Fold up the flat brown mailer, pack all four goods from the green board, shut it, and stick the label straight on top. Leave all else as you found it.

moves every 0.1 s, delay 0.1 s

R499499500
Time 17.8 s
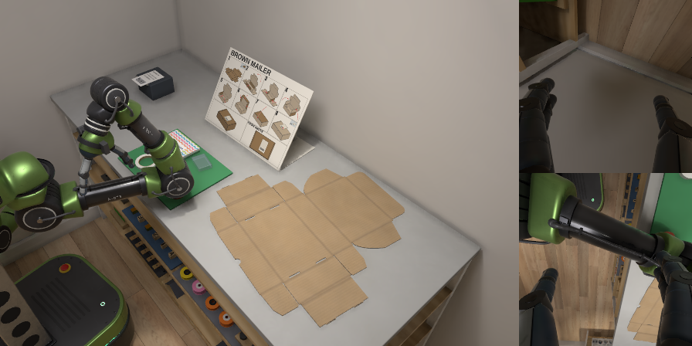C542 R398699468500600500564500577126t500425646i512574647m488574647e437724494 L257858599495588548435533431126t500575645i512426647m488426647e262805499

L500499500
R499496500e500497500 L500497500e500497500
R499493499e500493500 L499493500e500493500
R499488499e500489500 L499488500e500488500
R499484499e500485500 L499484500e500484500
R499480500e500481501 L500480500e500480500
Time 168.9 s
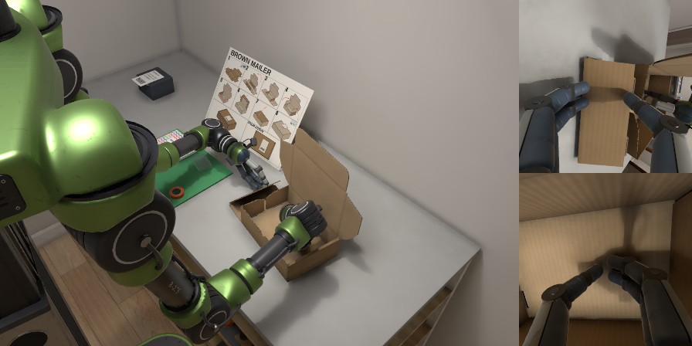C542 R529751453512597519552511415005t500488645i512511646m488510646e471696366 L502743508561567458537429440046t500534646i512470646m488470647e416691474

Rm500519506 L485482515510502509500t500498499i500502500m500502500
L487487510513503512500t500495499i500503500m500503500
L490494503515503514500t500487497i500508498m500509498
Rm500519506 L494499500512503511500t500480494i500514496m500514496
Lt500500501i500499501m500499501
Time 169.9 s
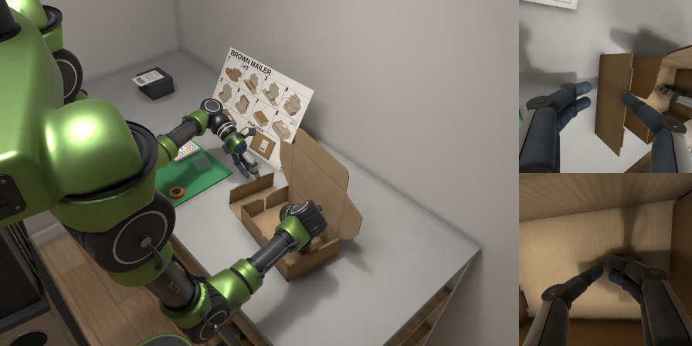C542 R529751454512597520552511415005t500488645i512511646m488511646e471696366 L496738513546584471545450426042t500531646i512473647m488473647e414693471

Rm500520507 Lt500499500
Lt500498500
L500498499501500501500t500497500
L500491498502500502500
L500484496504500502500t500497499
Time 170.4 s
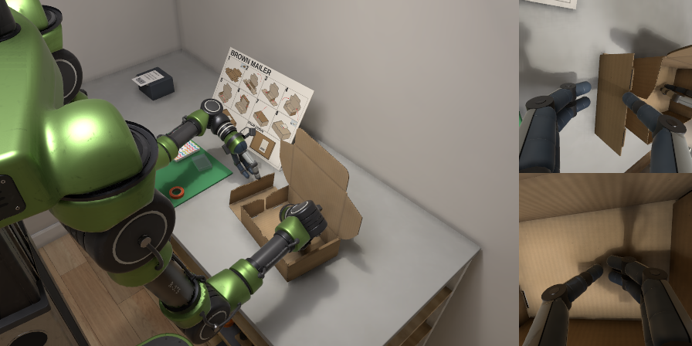C542 R529750453512597520552511415005t500488645i512511646m488510646e471696366 L496738513546584471545450426041t500531646i512473647m488472647e414693471

L500482495504500502500t500498499
L501485495503500502500t500499499
Rm500521507 L501491496
L501497498502500502500t500499500i500501500m500502500
L497504503505500503500
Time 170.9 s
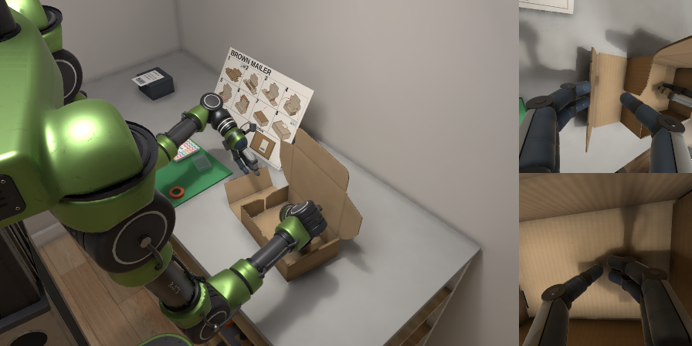C542 R529750453512597520552511415005t500488645i512511646m488510646e471696366 L496732511544586475546454424039t500528645i512473647m488472647e413694469

L495511506507500504500m500501500
L496517504505500503500t500494499i500505499m500505499
L499521500501500500500t500488496i500510497m500510497
L501522497497500498500t500481494i500515496m500515496
L502523494495500498500t500482493i500515496m500515497
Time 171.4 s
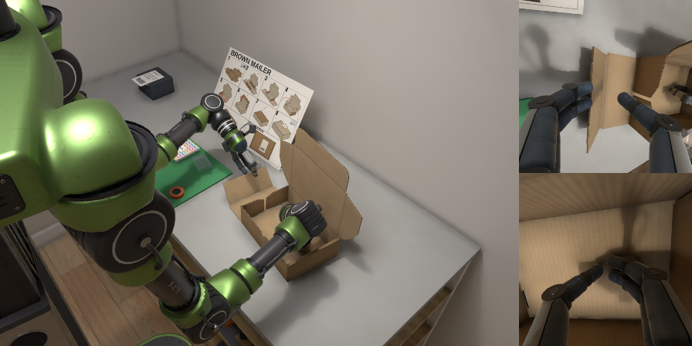C542 R529750454512597520552511415006t500488645i512511646m488511647e471696366 L495737514541589480547460421024t500520643i512480645m488479644e413694469

L503516495496499498500t500489496
L502506498t500512506i500492504m500493504
Rm500521506 Lt500516507i500487505m500489505
Lt500516506i500487504m500488504
Lt500506502i500496501m500495501
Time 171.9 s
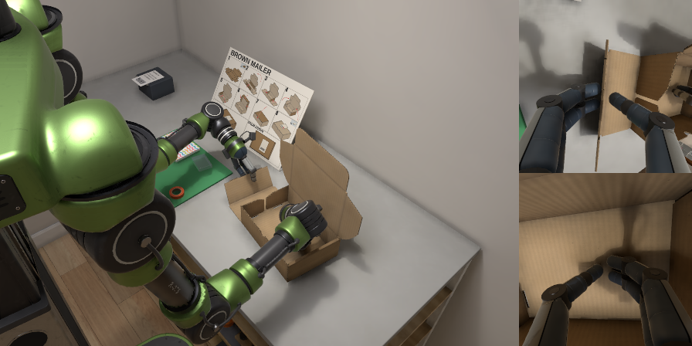C542 R529750453512597520552511415005t500488645i512510646m488510647e471696366 L495742512543587476547456424022t500520645i512480647m488481647e413694469

Lt500501500m500499500
hold
Rm500522506
L502500500
hold
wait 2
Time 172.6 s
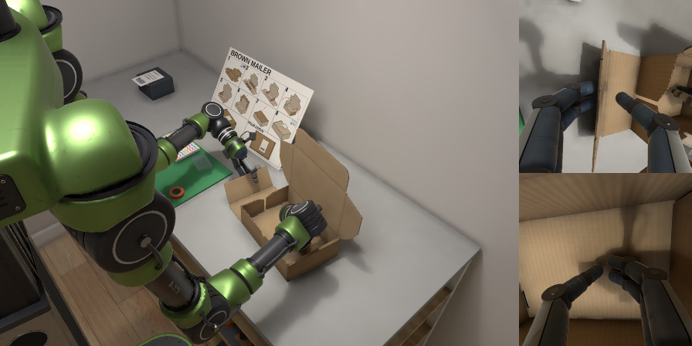C542 R529750454512597520552511415005t500488645i512511646m488511647e471696366 L496742512543587476547456424027t500522645i512478647m488478647e413694469

L499503502496500497500t500498500i500503500m500502500
L498505503493500495500t500497499i500503499m500503499
L498505504493500495500t500489496i500510497m500509497
Lt500495500i500506500m500505500
hold
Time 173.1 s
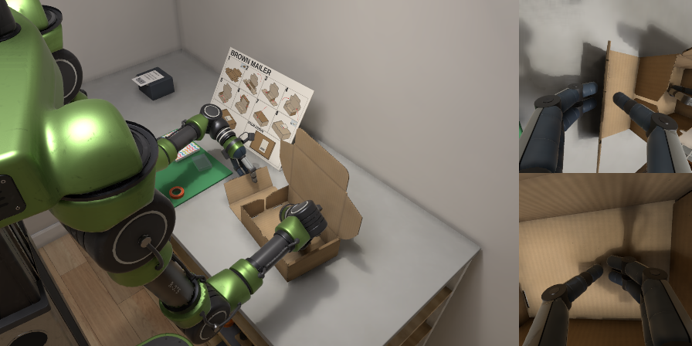C542 R529750454512597520552511415005t500488645i512510646m488511647e471696366 L495743513547583471545449427013t500515643i512485645m488485645e414693471

Rm500522506 L500500499t500500502i500502501m500502501
Lt500497501i500505500m500504500
Lt500496500i500505500m500505500
Lt500495500i500505500m500504500
Lt500495500i500505500m500504500
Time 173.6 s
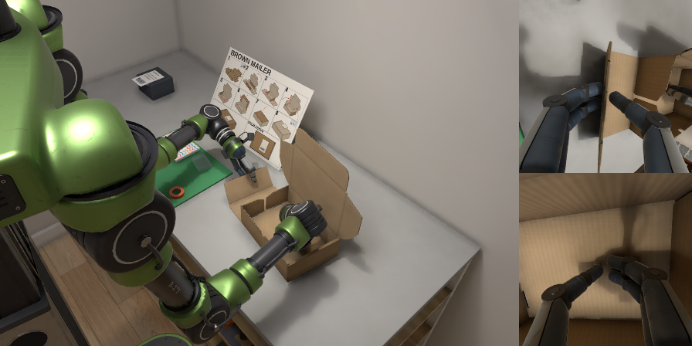C542 R529750454512597520552511415005t500488645i512511646m488511646e471696366 L495743513547583470545448427006t500512645i512490647m488489646e414693472

Lt500496500i500505500m500505500
Lt500495500i500501500m500505500
Lt500501500m500505500
Lt500492496i500507496m500505497
Lt500483491i500516493m500513494
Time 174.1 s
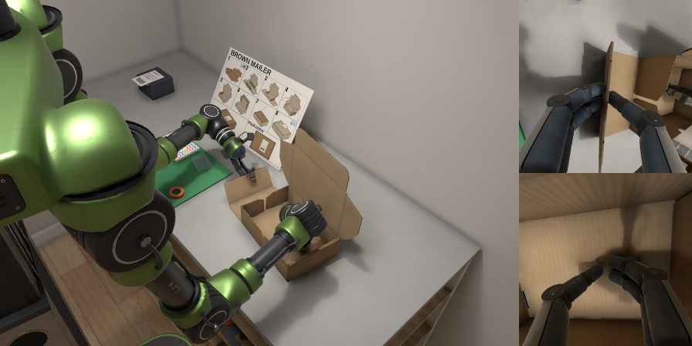C542 R529750454512597520552511415005t500488645i512511646m488511646e471696366 L495743513547583470545448427000t500510646i512492647m488493647e414693472

Lt500474485i500521490m500518490
Lm500518490
L500499499
L501494499t500477486m500518490
L501488498500501501500
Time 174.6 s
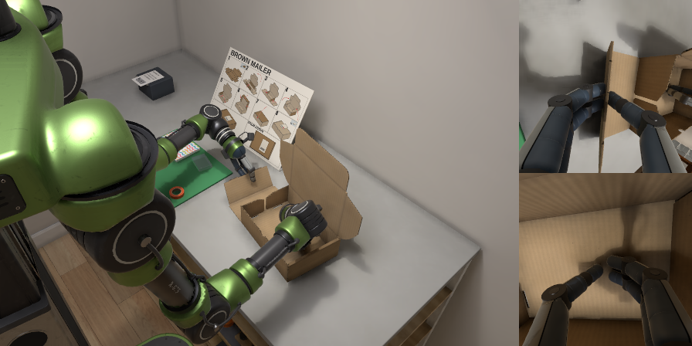C542 R529750454512597520552511415005t500488645i512510646m488511646e471696366 L495743513547583471545449427000t500507645i512493646m488493646e414693471

L503482495502501502500
L504479493505500503500
L506477489509500504500
L508474486512499505500
L511473481515499507500
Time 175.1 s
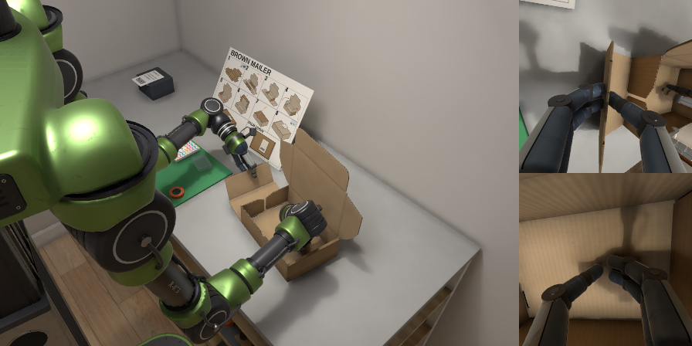C542 R529750454512597519552511415005t500488645i512511646m488511646e471696366 L497735510543587478547457423000t500507644i512493646m488493646e413694467

L513473478518499508500
L513478478518499508500
Rm500522507 L512482480516500507500
L510487482513500506500
L510489484512500506500
